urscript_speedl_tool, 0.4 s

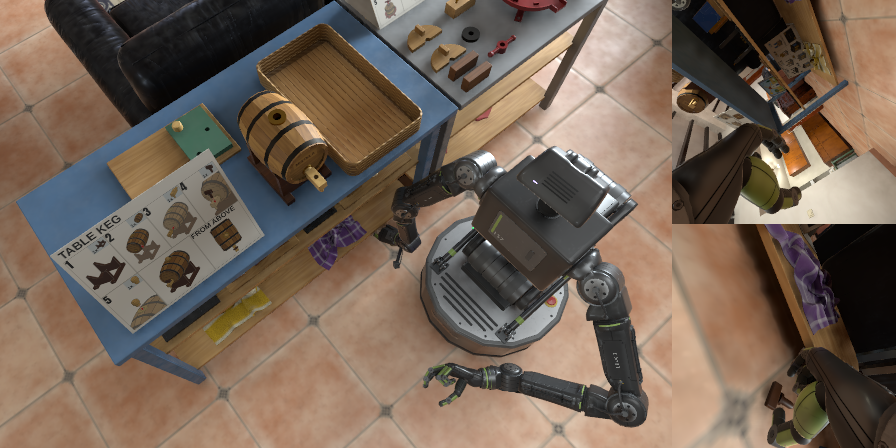R 138 2008 819, 15 95 28, -90 2 44, 30, tips 16 16 107, 16 78 107, 6 44 74, -10 40 66, -21 39 60. L 219 1549 152, -78 1 -63, 63 0 -78, 50, tips 15 -14 125, 23 -79 125, 6 -79 125, -10 -40 66, -22 -39 60. Base. Camera 2035, -4 91 41, 100 4 0

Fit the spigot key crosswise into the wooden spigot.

speedl(in_tool([-0.003, -0.001, 0.015, 0.01, 0.05, -0.04]), a=5) # right
rq_move(174) # right
set_thumb([0.000, 0.000, 0.000]) # right
set_index([0.000, 0.000, 0.000]) # right
set_middle([0.000, 0.000, 0.000]) # right
set_ring([0.000, 0.000, 0.000]) # right
set_little([0.000, 0.000, 0.000]) # right
speedl(in_tool([0.000, 0.000, 0.000, 0.00, 0.00, 0.00]), a=5) # left
rq_move(123) # left
set_thumb([0.000, 0.000, 0.000]) # left
set_index([0.000, 0.000, 0.000]) # left
set_middle([0.000, 0.000, 0.000]) # left
set_ring([0.000, 0.000, 0.000]) # left
set_little([0.000, 0.000, 0.000]) # left
set_base([0.000, 0.000, 0.000])
